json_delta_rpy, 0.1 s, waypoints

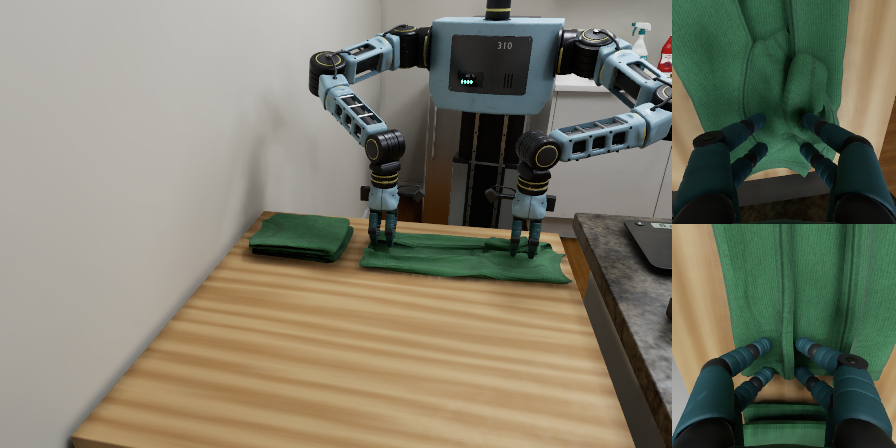R 489 -145 875, -2 0 -100, 98 20 -2, 23, tips 19 -20 131, 19 20 131, -19 20 131, -19 -20 131. L 443 161 891, -8 -1 -100, -99 -9 8, 36, tips 19 26 131, 19 -26 131, -19 -26 131, -19 26 131. Base. Camera 1530 210 1425, -82 -38 -43, -41 91 -2

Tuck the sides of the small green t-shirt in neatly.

{"right": {"position": {"x": 8.6, "y": 2.0, "z": -0.3}, "rotation": {"roll": 0.7, "pitch": -3.6, "yaw": 0.0}, "thumb": {"thumb_x": 0.0, "thumb_y": -0.1, "thumb_z": 0.0}, "index": {"index_x": 0.0, "index_y": 0.1, "index_z": -0.1}, "middle": {"middle_x": 0.0, "middle_y": 0.1, "middle_z": -0.1}, "ring": {"ring_x": 0.0, "ring_y": -0.1, "ring_z": -0.1}}, "left": {"position": {"x": -0.8, "y": -0.2, "z": 11.1}, "rotation": {"roll": 0.2, "pitch": -1.4, "yaw": 2.3}, "grip": 0.34, "thumb": {"thumb_x": 0.0, "thumb_y": 0.4, "thumb_z": 0.0}, "index": {"index_x": 0.0, "index_y": -0.2, "index_z": 0.0}, "middle": {"middle_x": 0.0, "middle_y": -0.3, "middle_z": 0.0}, "ring": {"ring_x": 0.0, "ring_y": 0.4, "ring_z": 0.0}}, "base": {"forward": 0.1, "left": -0.2, "turn_left": 0.0}}
